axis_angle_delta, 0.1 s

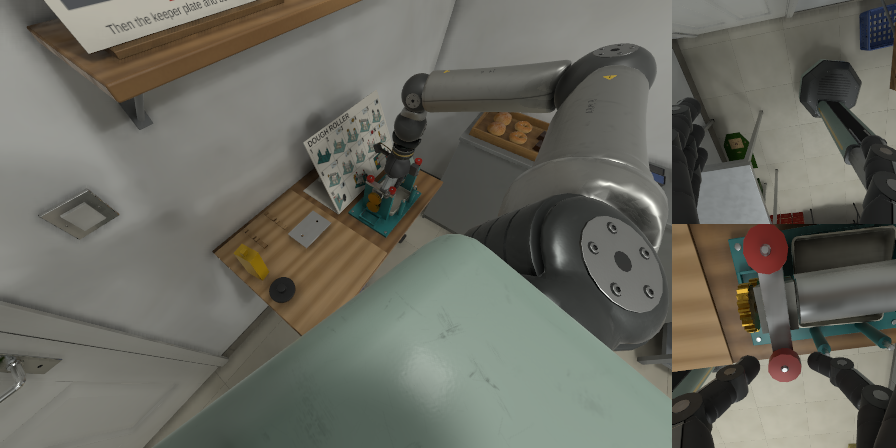R 434 -502 173, 0 0 -100, 20 -98 0, 39, tips 0 -29 145, 23 101 130, 0 27 147, -23 103 129. L 294 468 577, 0 -2 -100, 0 -100 2, 126, tips 0 76 145, 23 -74 147, 0 -74 147, -23 -74 147. Base. Head -36 56. Camera 110 -42 766, 45 -32 -83, -59 -81 0

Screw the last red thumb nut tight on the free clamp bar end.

right position: 0.0 0.0 0.0; rotation: -0.11 0.10 -0.99 0.1; gripper: 2.0; thumb: 0.0 1.0 0.0; index: 0.0 0.2 -0.2; middle: 0.0 -1.1 0.1; ring: 0.0 0.1 -0.1
left position: 0.0 0.0 0.0
base: 0.0 0.0 0.0
head: 0.2 0.0
